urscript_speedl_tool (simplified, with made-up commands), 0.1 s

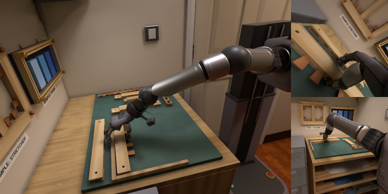R -135 412 462, -19 98 -4, -96 -20 -20, 50, tips 13 8 105, 20 70 106, 5 70 105, -8 34 55. Base. Camera 449, -4 46 88, 100 8 0

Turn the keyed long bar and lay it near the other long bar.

speedl(in_tool([0.000, 0.000, 0.000, 0.00, 0.00, 0.00]), a=5)
rq_move(102)
set_thumb([0.000, 0.000, 0.000])
set_index([0.000, 0.000, 0.000])
set_middle([0.000, 0.000, 0.000])
set_ring([0.000, 0.000, 0.000])
set_base([0.000, 0.000, 0.00])
